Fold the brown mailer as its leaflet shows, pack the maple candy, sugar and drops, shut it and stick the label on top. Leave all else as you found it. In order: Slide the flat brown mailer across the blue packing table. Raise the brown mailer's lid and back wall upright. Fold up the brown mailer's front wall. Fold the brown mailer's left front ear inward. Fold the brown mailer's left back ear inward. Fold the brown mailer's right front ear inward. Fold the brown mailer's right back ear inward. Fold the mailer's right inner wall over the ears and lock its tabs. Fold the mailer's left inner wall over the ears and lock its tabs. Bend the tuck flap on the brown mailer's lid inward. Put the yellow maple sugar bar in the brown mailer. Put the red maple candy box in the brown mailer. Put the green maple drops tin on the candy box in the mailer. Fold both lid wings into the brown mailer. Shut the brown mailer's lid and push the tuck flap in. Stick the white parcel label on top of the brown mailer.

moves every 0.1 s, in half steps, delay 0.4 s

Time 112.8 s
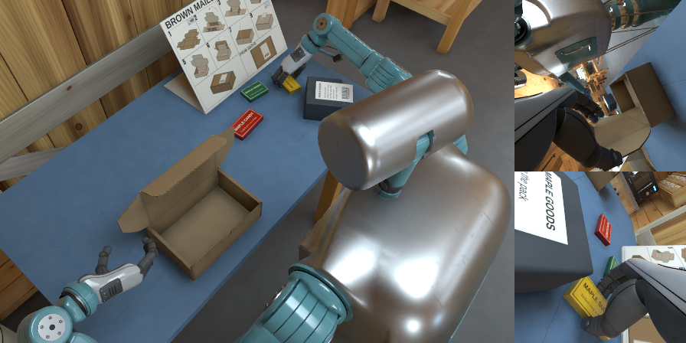C555 R530747515486597521416500445041t515517624i521573625m504574625e591695461 L438704343487542590401500485062t515492625i521415625m504415625e470718269

R478484387e557504490
R478484387e543502491
R476484386e531500493
R477484389
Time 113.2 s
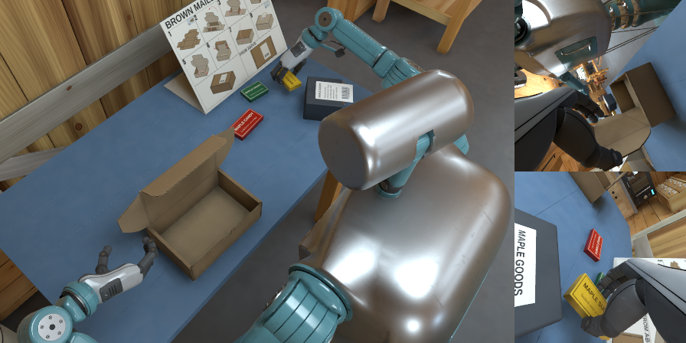C555 R528735504486596522416501445041t515517624i521573625m504573625e603695461 L438704343487542590401500485062t515492625i521415625m504415625e470718269

R477486389
R477486389
R477484389
R477482389
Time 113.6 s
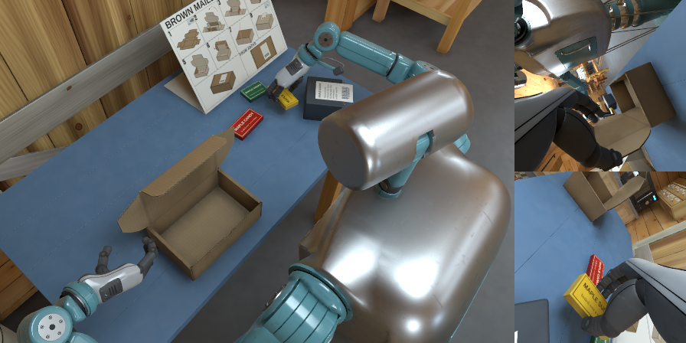C555 R524732480486596522416501445041t515517624i521573625m504573625e613695459 L438704343487542590401500485062t515492625i521415625m504415625e470718269

R477484389
R477486389
R477484389
R477482389
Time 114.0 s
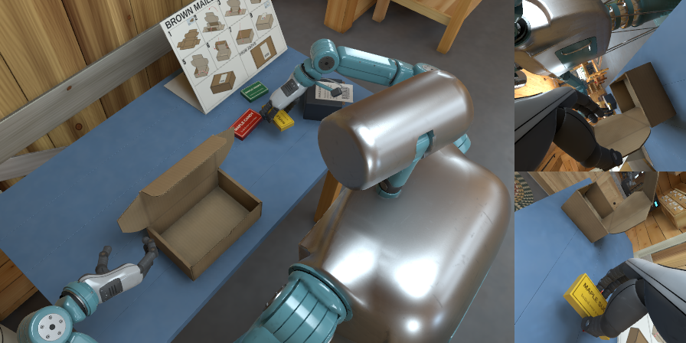C555 R519729456486597522416500445041t515517624i521573625m504573625e614697458 L438704343487542590401500485062t515492625i521415625m504415625e470718269

R474484391
R468488393498498499500
R454490399498494499500
R441492406500490500500
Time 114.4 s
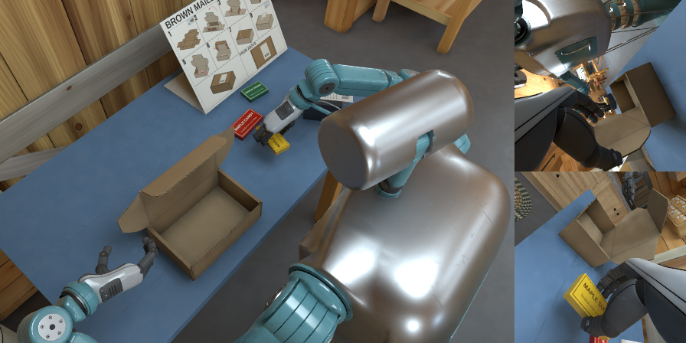C555 R515725433486597522416500445041t515517624i521573625m504573625e605702458 L438704343487542590401500485062t515492625i521415625m504415625e470718269

R429496411500488500500
R424498417499486502500
R420500420499486502500
R420500420499486502500
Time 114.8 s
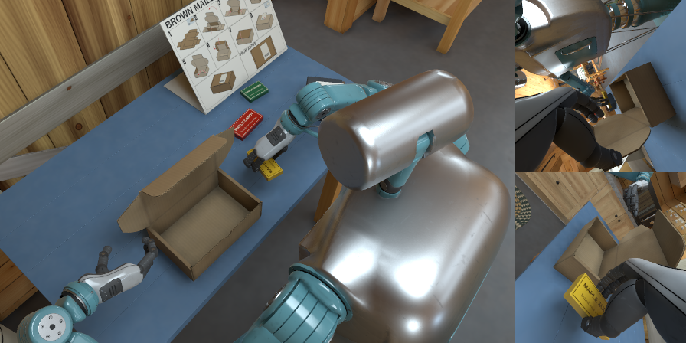C555 R508723410486597521417500444041t515517624i521573625m504573625e584708454 L438704343487542590401500485062t515492625i521415625m504415625e470718269

R420500420499486502500
R419500421499484502500
R419504421500486500500
R423514428499486502500e438474447
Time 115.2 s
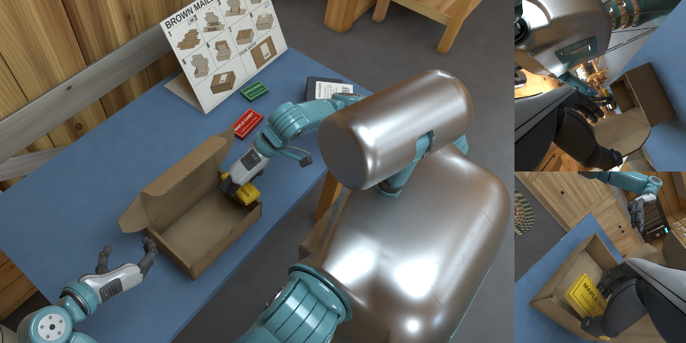C555 R492722392484597520423500436041t515517624i521573625m504573625e562709444 L438704343487542590401500485062t515492625i521415625m504415625e470718269

R444546457499490502500e471486473
R465578489e503514490
R481592506
R489590512
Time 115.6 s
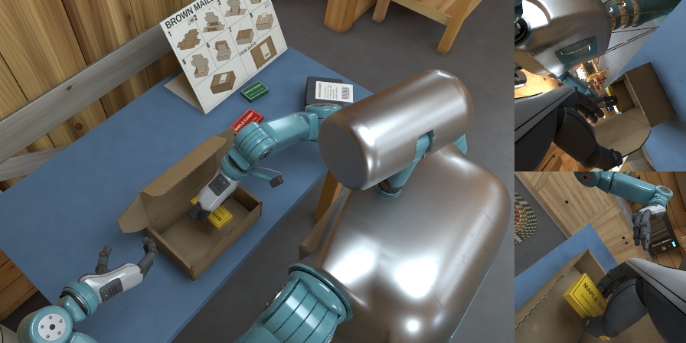C555 R475723375482597518430501429041t515517624i521573625m504573625e545706431 L438704343487542590401500485062t515492625i521415625m504415625e470718269

R493570510
R497548505
R499522502
hold
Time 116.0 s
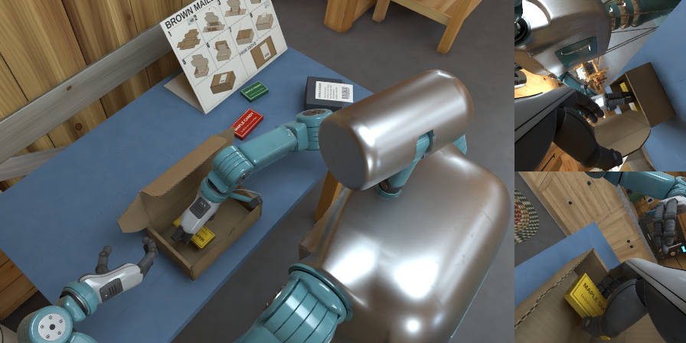C555 R467736369481597518433500426041t515517624i521573625m504573625e542707426 L438704343487542590401500485062t515492625i521415625m504415625e470718269

R500500500
hold
Rt501509499i499492499m500497500
R500502500t500503500i500497500m500499500
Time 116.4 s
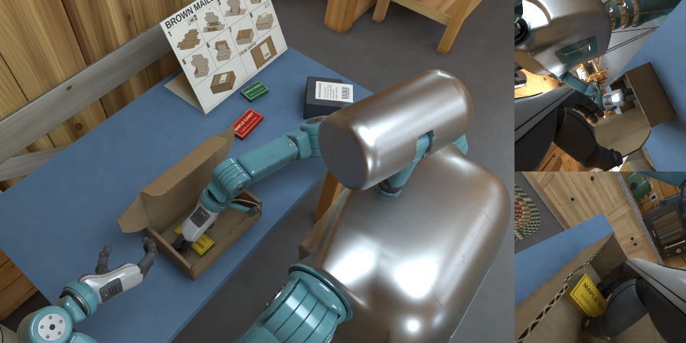C555 R466747370481597517433500426041t515517624i521573625m504573625e545712425 L438704343487542590401500485062t515492625i521415625m504415625e470718269

R500504500t500499500i500501500m500501500
Rt500499500i500501500m500502500
Rt500499500i500503500m500503500
Rt500498500i500503500m500503500
Rt500495500i500509500m500506500
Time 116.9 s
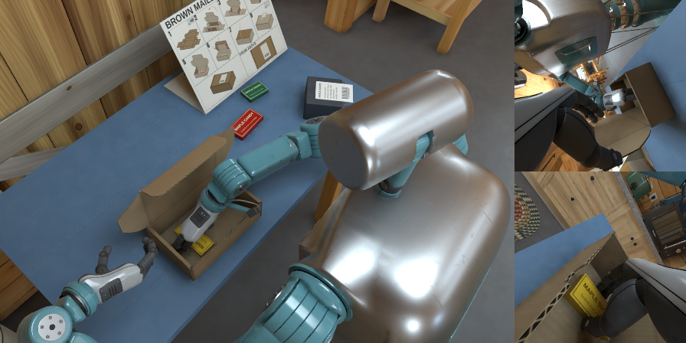C555 R466747370481597517433500426042t515516624i521573626m504574625e545712425 L438704343487542590401500485062t515492625i521415625m504415625e470718269

Rt500492500i500514500m500509500
R500502500t500495500i501515499
Rt500498500i501512499
R500498500i501508499m500502500
R504476497502500501500t500494500i500510499m500507500
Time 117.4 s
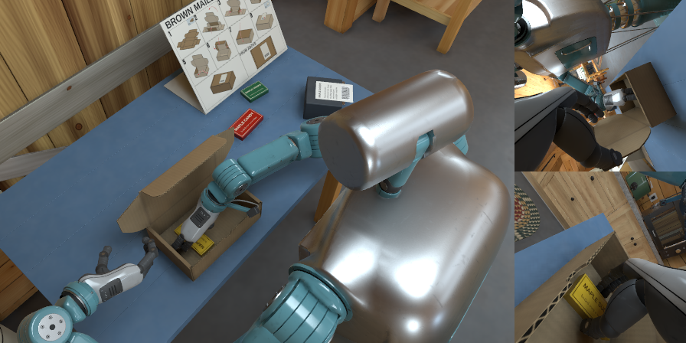C555 R466748370481597517433500426049t515513624i521575625m504578625e545712425 L438704343487542590401500485062t515492625i521415625m504415625e470718269

R507446495504500505500t500488500i500511500m500512500
R512418495506500505500i499506501m500512500
R516402495506500505500t500493500i500500501
R525404504506504505500
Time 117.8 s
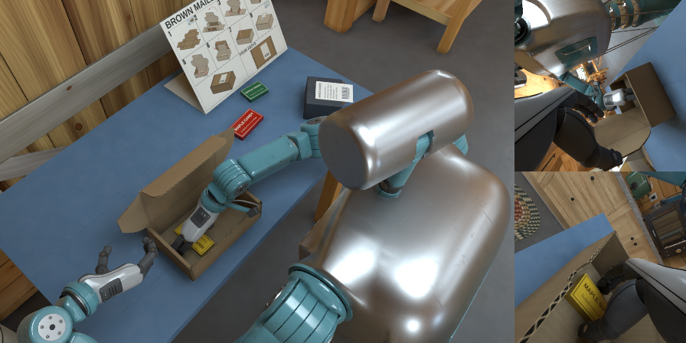C555 R466748370481597517433500426065t515508624i522591625m504585625e545712425 L438704343487542590401500485062t515492625i521415625m504415625e470718269

R537418520504508505500i500498500
R554452547502516501500
R570484569500522500500
R576504579498526499500
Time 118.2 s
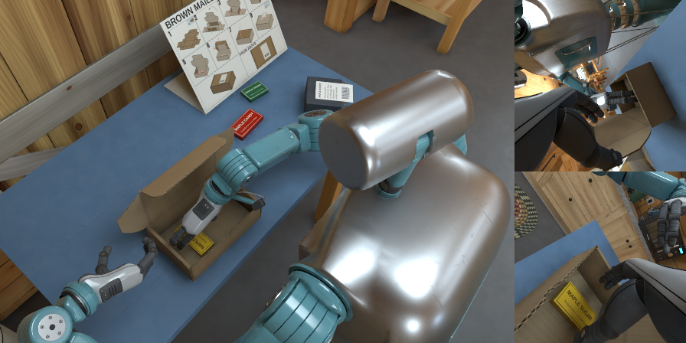C555 R468732370477595521433500426087t515496624i521600625m504598625e542706427 L438704343487542590401500485062t515492625i521415625m504415625e470718269

R577506581499526497500
R577506581499526497500
R577506581499526497500
R576506583499528497500
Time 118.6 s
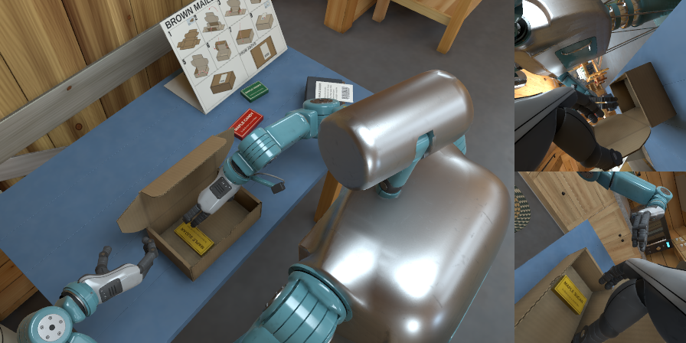C555 R479721378477594525426500433087t515496625i521598625m504598625e547704435 L438704343487542590401500485062t515492625i521415625m504415625e470718269

R569506584499530497500e590494543
R551506579499534497500
R533504571499536497500
R516504565500538500500
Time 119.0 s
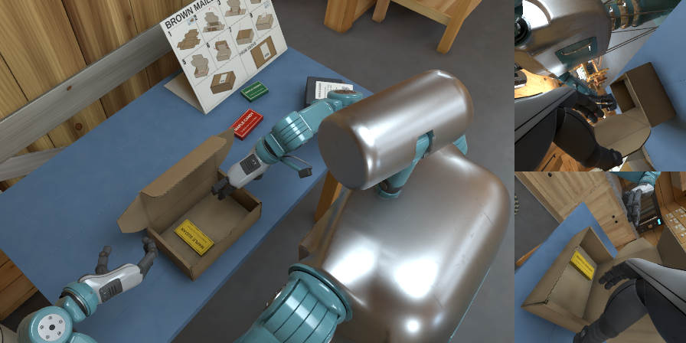C555 R495722396483595527414499448087t515496625i521598625m504598625e564707447 L438704343487542590401500485062t515492625i521415625m504415625e470718269

R507504560500540500500
R503504558500540500500
R502504560501538498500
R501506562501538498500
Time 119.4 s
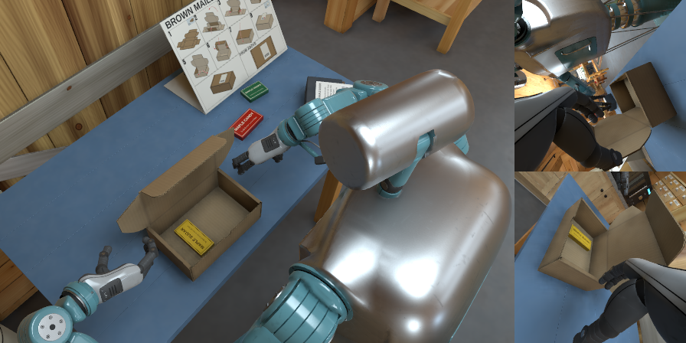C555 R507723412491595529405500470087t515496625i521598625m504598625e580706454 L438704343487542590401500485062t515492625i521415625m504415625e470718269

R499506563500538500500
R491514572502538501500
R481522583502538501500
R471530593500538500500
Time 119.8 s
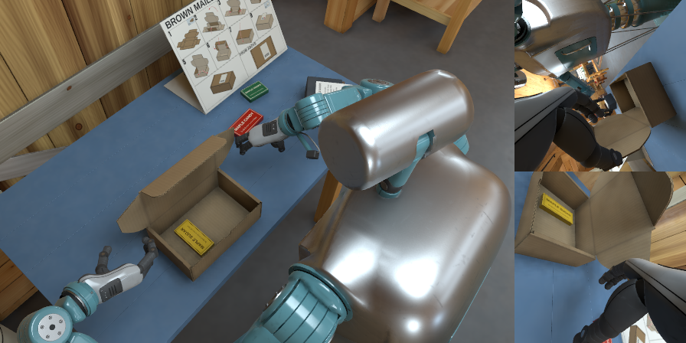C555 R508724425500595530400500498087t515496625i521598625m504598625e583706455 L438704343487542590401500485062t515492625i521415625m504415625e470718269

R464534599500536500500
R461538599502534501500
R463538596502532501500e475498496
R472542575502526501500e478500495
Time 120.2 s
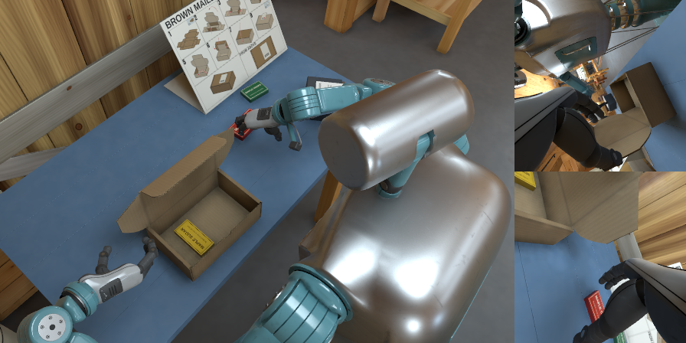C555 R506727440508595530404500526087t515496625i521598625m504598625e585706455 L438704343487542590401500485062t515492625i521415625m504415625e470718269

R478544550502518501500
R490530524
hold
hold
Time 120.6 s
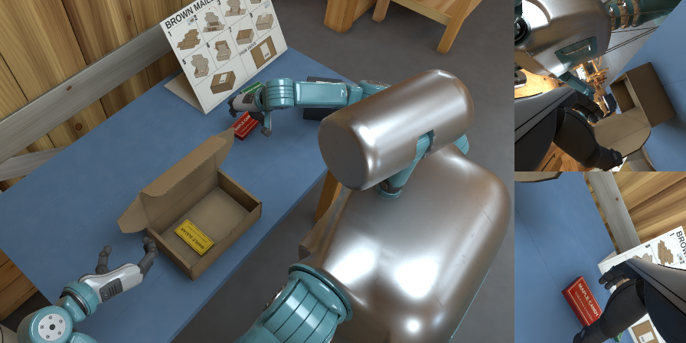C555 R499734461516595526414501550087t515496625i521598625m504598625e581706454 L438704343487542590401500485062t515492625i521415625m504415625e470718269

R498500499
hold
R498502499t500502500i500496500m500497500
R500514500500502500500t500504500i500494500m500495500
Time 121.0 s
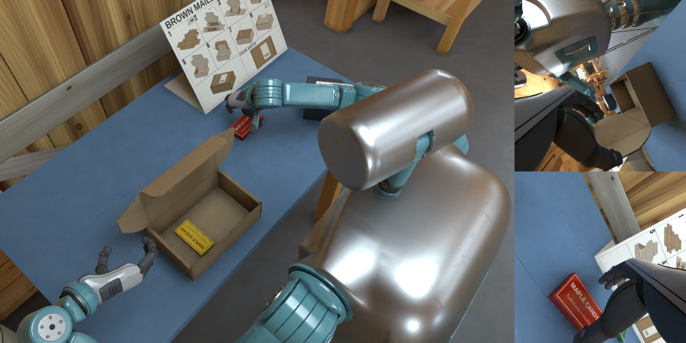C555 R497741468518595525418500557087t515496625i521598625m504598625e579707453 L438704343487542590401500485062t515492625i521415625m504415625e470718269

R502528501500504500500i500494500m500495500
R502532501t500503500i500494500m500495500
R500526500t500503500i500494500m500495500
R500520500t500503500i500494500m500495500
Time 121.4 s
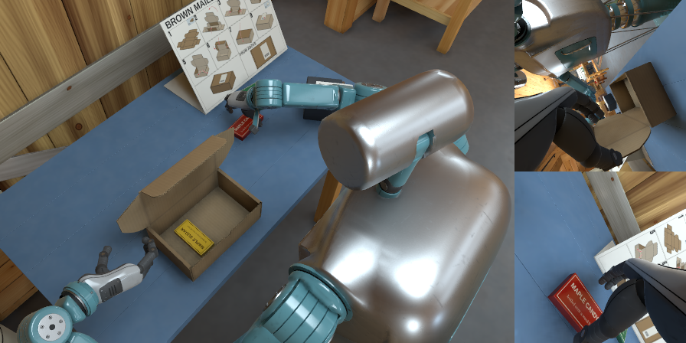C555 R496741468518595525418500557084t515497625i521596625m504597625e579707453 L438704343487542590401500485062t515492625i521415625m504415625e470718269

R500516500t500503499i500494500m500495500
R500510500t500503499i500494500m500495500
Rt500504500i500494500m500495500
Rt500506500i500495500m500495500
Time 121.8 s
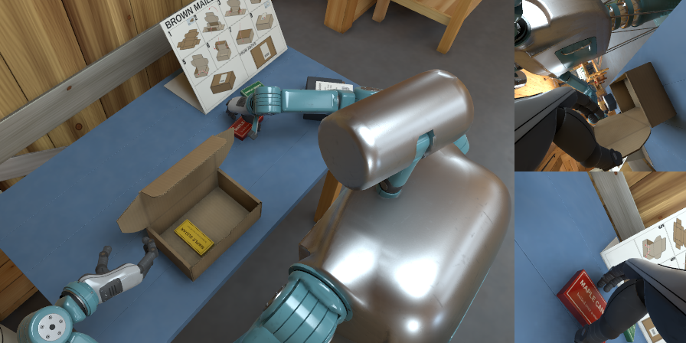C555 R497747468518595525419500558073t515501625i521588625m504591625e580710451 L438704343487542590401500485062t515492625i521415625m504415625e470718269

Rt500506500i500495500m500495500
Rt500505500i500495500m500495500
Rt500505500i500495500m500495500
Rt500505500i500495500m500495500
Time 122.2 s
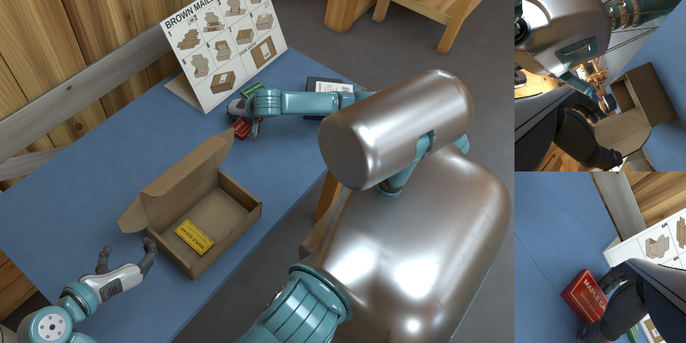C555 R496748468518595525419500558063t515505624i521582625m504585625e580710451 L438704343487542590401500485062t515492625i521415625m504415625e470718269

Rt500500501i500501500m500499500
Rt500505500i500498500
Rt500510499i500495499m500498499
Rt501514498i500492499m500496499
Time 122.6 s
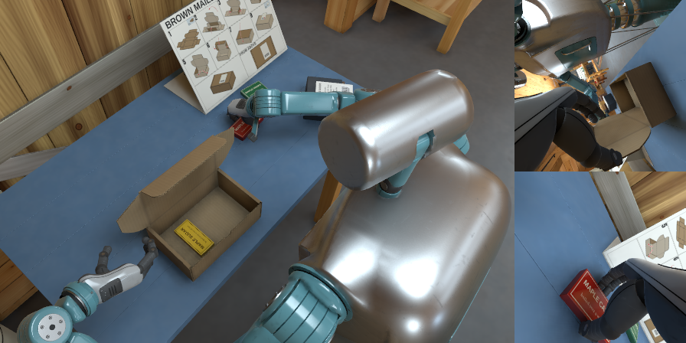C555 R496748468518595525419500558053t515510624i521579625m504579625e580710451 L438704343487542590401500485062t515492625i521415625m504415625e470718269

Rt501512499
Ri500490499m500494499
Rt500511499
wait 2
R500476500
R502450496
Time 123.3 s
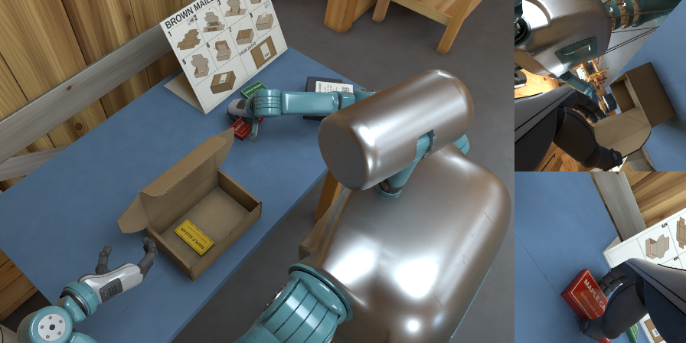C555 R496748468518595525419500558051t515512624i521578625m504578625e580710451 L438704343487542590401500485062t515492625i521415625m504415625e470718269

R509430475500492500500
R518430448500482500500
R528438425500472500500e519482515
R534452409500466500500e523488512
R536462401498464499500e519494508
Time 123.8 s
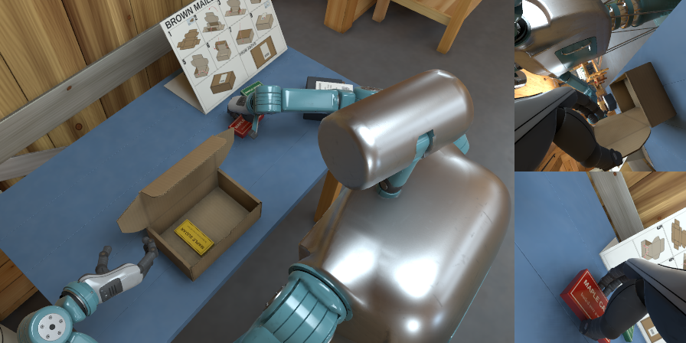C555 R497744467518595525419500558050t515512624i521578625m504578625e579709452 L438704343487542590401500485062t515492625i521415625m504415625e470718269

R536466401498464499500
R531470408499464497500
R524476416499462497500
R516484427498462499500
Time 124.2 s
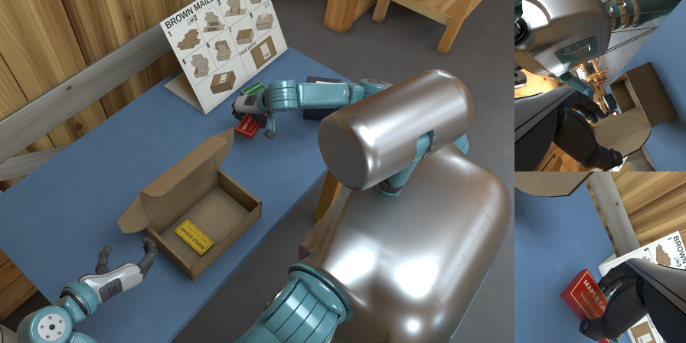C555 R502731453513595528410499543050t515512624i521577625m504578625e583706454 L438704343487542590401500485062t515492625i521415625m504415625e470718269

R508492437498462499500
R506496442498462499500
R505496444498462499500
R504494446498462499500
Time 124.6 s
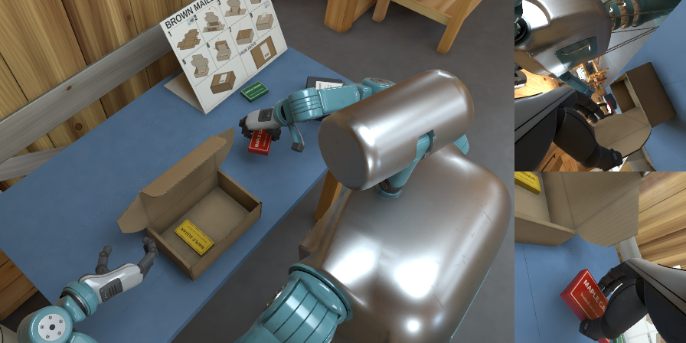C555 R508725434506595531402500518050t515512624i521577625m504578625e584705455 L438704343487542590401500485062t515492625i521415625m504415625e470718269

R501494446499462497500
R491496443499462497500
R478498439498462499500
R459498436497462501500
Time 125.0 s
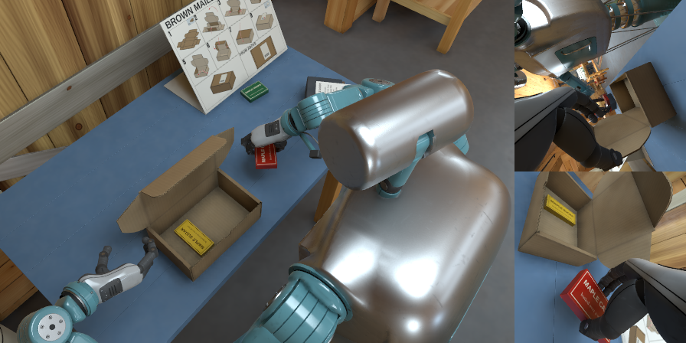C555 R510723422498595531401501490050t515512624i521577625m504578625e584706455 L438704343487542590401500485062t515492625i521415625m504415625e470718269

R442498433499462502500
R431498430499462502500
R425500427499462502500
R425508429501464503500
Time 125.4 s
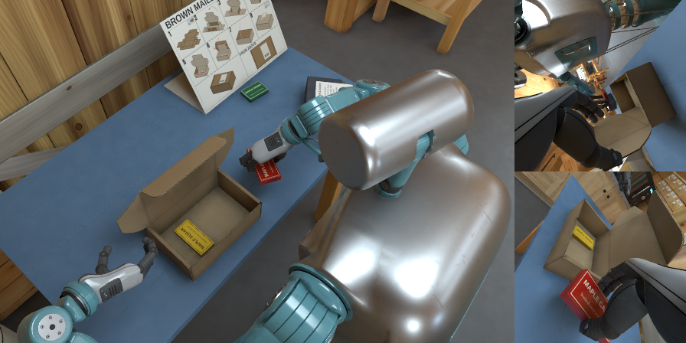C555 R508722409490595529407502463050t515512624i521577625m504578625e579706453 L438704343487542590401500485062t515492625i521415625m504415625e470718269

R430520436501466503500
R449550464499478502500
R471580491499490502500
R486592509
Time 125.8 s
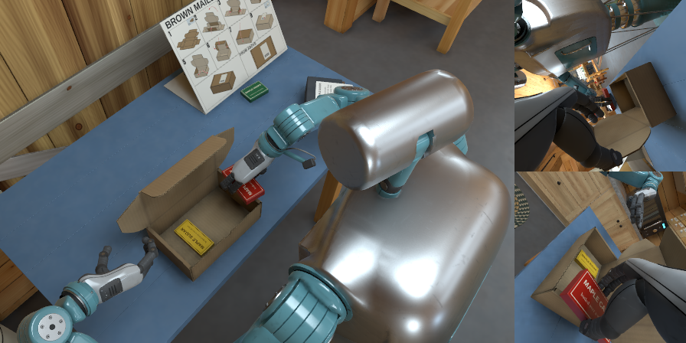C555 R494722394482595524421501438050t515512624i521577625m504578625e564706447 L438704343487542590401500485062t515492625i521415625m504415625e470718269

R492584511
R494564508
R498544504
R499522502
